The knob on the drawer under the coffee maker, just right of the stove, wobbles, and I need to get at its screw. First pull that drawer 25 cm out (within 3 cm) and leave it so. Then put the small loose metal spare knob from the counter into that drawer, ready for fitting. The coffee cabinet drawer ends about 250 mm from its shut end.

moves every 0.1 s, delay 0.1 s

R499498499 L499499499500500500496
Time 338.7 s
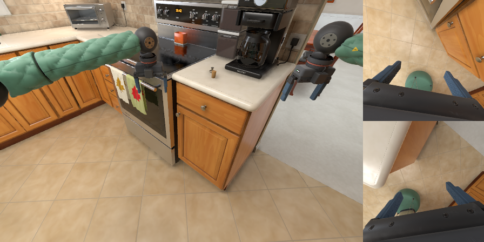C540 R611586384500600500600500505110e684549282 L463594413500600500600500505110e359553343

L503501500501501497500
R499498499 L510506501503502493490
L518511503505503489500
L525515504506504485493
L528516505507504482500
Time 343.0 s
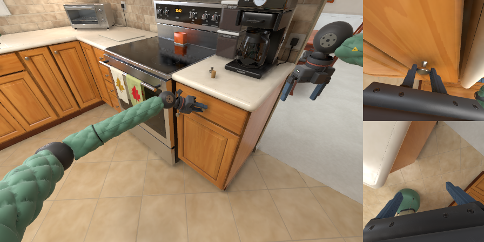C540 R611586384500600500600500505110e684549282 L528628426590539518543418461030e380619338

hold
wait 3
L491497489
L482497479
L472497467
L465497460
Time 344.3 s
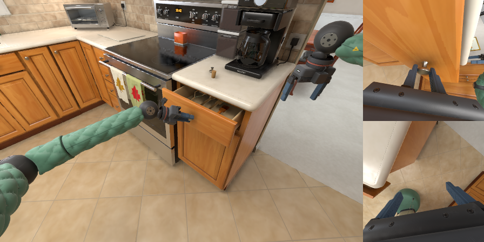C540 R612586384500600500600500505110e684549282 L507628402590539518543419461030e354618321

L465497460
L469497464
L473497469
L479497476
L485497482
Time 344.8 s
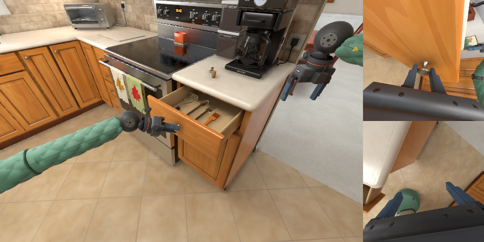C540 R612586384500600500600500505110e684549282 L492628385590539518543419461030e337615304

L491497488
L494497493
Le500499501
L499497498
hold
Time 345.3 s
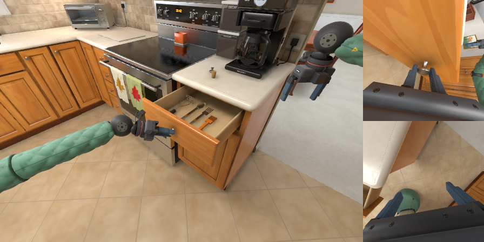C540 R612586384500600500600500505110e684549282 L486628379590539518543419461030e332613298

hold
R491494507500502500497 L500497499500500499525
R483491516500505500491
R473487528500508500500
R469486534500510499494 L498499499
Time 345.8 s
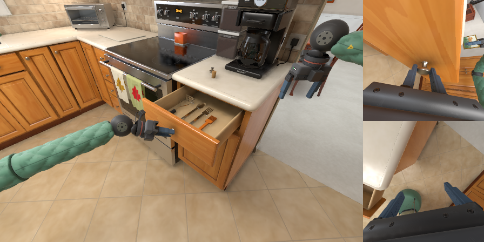C540 R610585387500600500600500503101e682548287 L486628379590539518543419461032e332613299

R464486539500511499500
R464486539501511500494e472489549 L497499499
R464487539501511500500e469488549 L489494497
R463486539501511500494e467489548 L476488495500500500508
R462489539500511500500e463492550 L460485495
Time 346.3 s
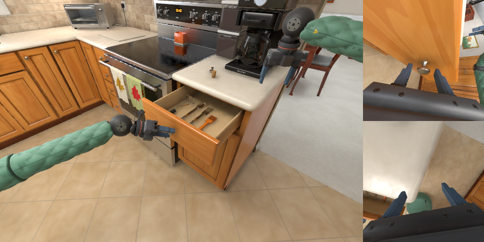C540 R594579405500600500599500485089e670543309 L486627379591538518542418461055e331613297

R462490539501511500495e462493547 L450487497500500500516
R463492540501510500500e460494546 L444489501
R463493541501511500496e458494544 L445494504500500500504
R464495540501511500500e456496543 L456496505
R464496540501511500496e455496540 L469498503
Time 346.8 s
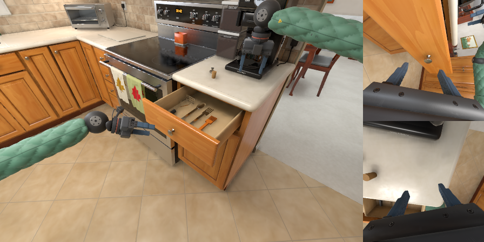C540 R574575428500600499593500464074e653539331 L461622379590539518543418461075e320604282

R464497540501511500500e452497540 L484498501
R464498540501511500496e450497538 L494499500
R465500539501510500500
R465501540501510500496 L501498499
R466503539501511500500
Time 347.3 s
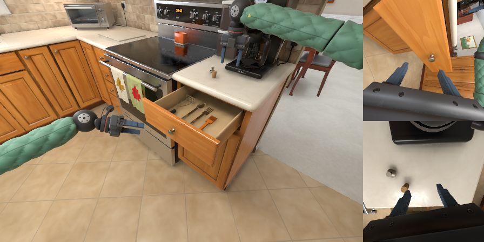C540 R555574449500600500585500447066e631536349 L453622379591538518542418461075e317602277

R467504537501511500500
R474504530501508500500
R481502522501506500500 L501498499
R491501512501504500500
R496500506501502500497
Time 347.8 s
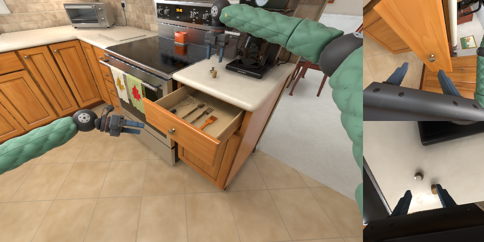C540 R540576466500600500575499434062e610536360 L453622379591538518542418461075e318602277

R499499502500500500497
R500499500500500500497
hold
hold
hold
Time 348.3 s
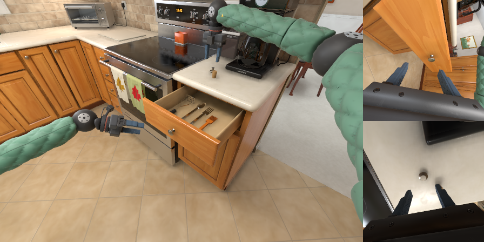C540 R539577468501600500574499433059e607536361 L453621379591538518542418461075e317602277

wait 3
R503497498 L502499500
R503497497 L503499500
R503497497
hold
hold
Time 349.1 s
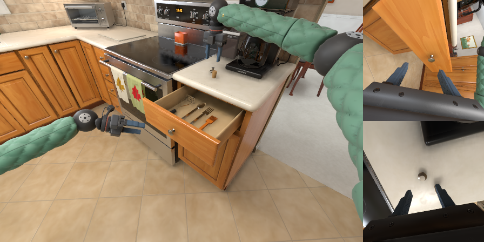C540 R539576468501600500574500433059e608536361 L454622379591538518542418461075e318602277

hold
R505510503500500500495
R509522507500500501489
R510533508
R507534505
R503529501 L501498499
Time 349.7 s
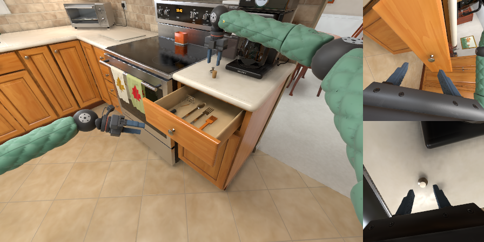C540 R542584470500600500574500433048e608540362 L454622379591538518542418461075e318602277

R501520499
R500508498
R501503498500500500497
R501499499500500500497
hold
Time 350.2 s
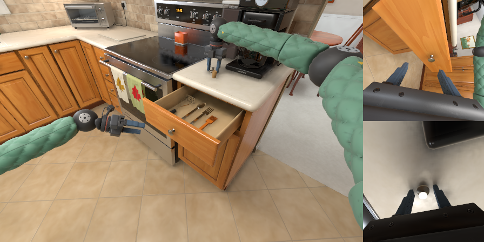C540 R542594470500600500574500433048e609545362 L453621379591538518542418461075e318602277

R501499499500500500460
R501498499501500500460
R501498499501500500490
R501498499500500500490
R501499499500500500490
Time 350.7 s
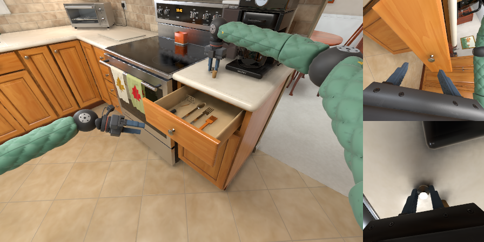C540 R542594471500600500574500433030e609545362 L454622379591538518542418461075e318602277

hold
hold
R501498498
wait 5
R500499499
hold
hold
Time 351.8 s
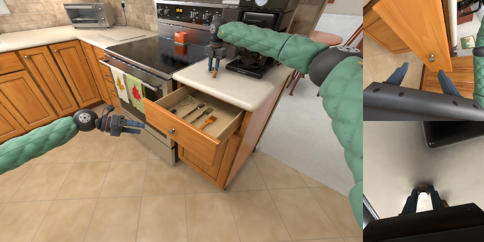C540 R542594470500600500574500433030e609545362 L453622379591538518542418461075e318602277

R501498499
hold
R501496499
R501486499
R500474497
R499462488
R498458477e505481495
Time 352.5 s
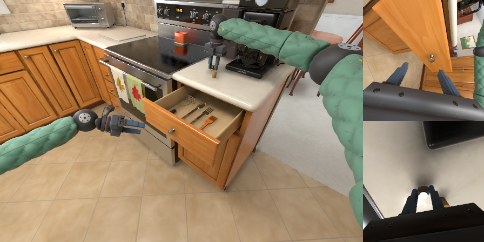C540 R542589470500600500574500433030e608542361 L453622379591538518542418461075e318602277

R498468462
R497482450
R495495443499500501500
R495499443
R494501443
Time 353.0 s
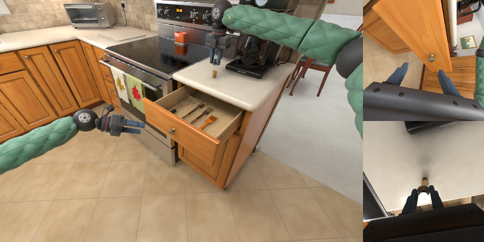C540 R540576451500600501574501433030e622536355 L453621379591538518542418461075e317602277

R494501442
R494501442e521503487
R495501443e521502486
R495502443e519504487
R494505443e517505488
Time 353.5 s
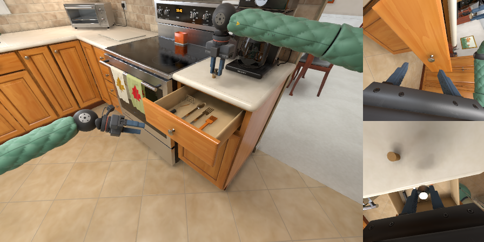C540 R537578423500600501574501433030e636536345 L453622380591538518542418461075e317602277

R494513446e516508489
R495522450e514513491
R496535458e511518494
R498543468e507522497
R499551480e503523500
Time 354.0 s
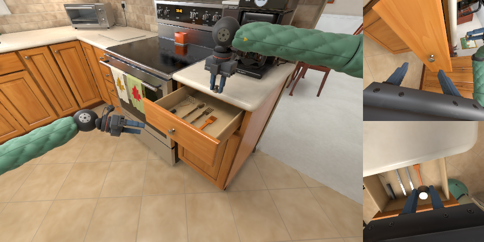C540 R533587398500600501574501433030e645540339 L453622380591538518542418461075e318603278

R500554488
R500555495
R501555498
R501554499
R501552499e497524503
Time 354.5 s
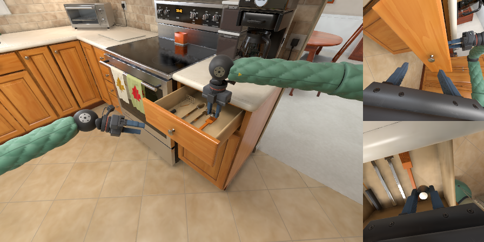C540 R533614392500600500574500433030e647553338 L453622380591538518542418461075e317603278

R500544499e495520504
R500533499e495514504
R501524499e496513503
R501515500
R501507499
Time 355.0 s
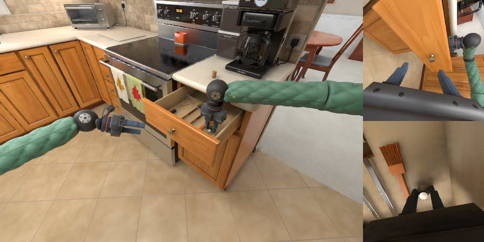C540 R533635392500600500574500433030e646562339 L453622380591538518542418461075e317603278

hold
hold
hold
R501499500500500500514
hold
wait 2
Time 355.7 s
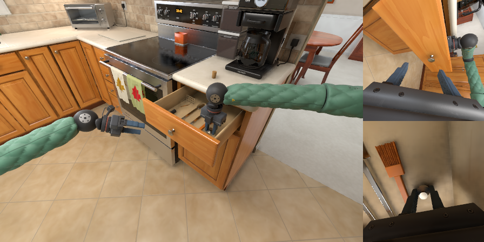C540 R533638392500600500574500433030e646563339 L453622380591538518542418461075e318603278

hold
hold
R500493499
R500483499
R501470499
R501458499
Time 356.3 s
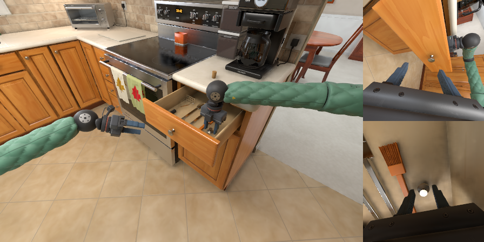C540 R533634392500600500574500433044e646562339 L453622380591538518542418461075e317603277

R501452499500500500503
R500449499e499478501
R500448499500500500515
R500448499
R501450499500500500513
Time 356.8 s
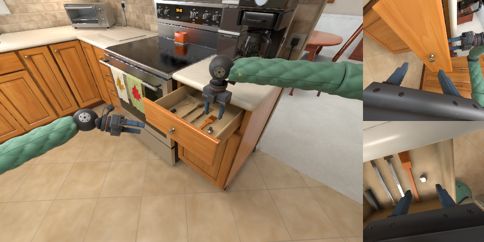C540 R533609392500600500574500433061e647551338 L453621380591538518542418461075e317602278

R501450500
R501457499499500500506e496482502
R500467499
R501479499
hold
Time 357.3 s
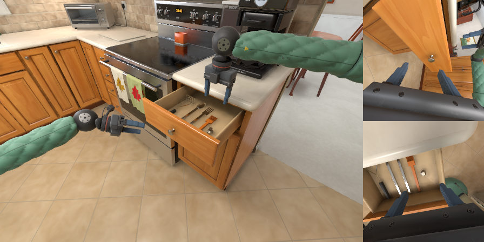C540 R533590392500600500574500433080e647541338 L453621380591538518542418461075e317603278

hold
hold
hold
hold
hold
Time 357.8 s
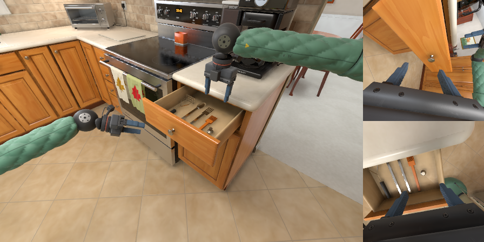C540 R533588392500600499574500433080e647541338 L453621380591538518542418461075e317603278

hold
hold
hold
hold
hold
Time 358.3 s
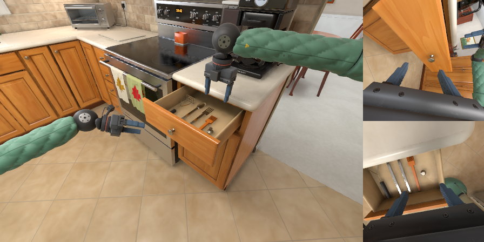C540 R533588392500600499574500433080e647541338 L453621380591538518542418461075e317603278

done
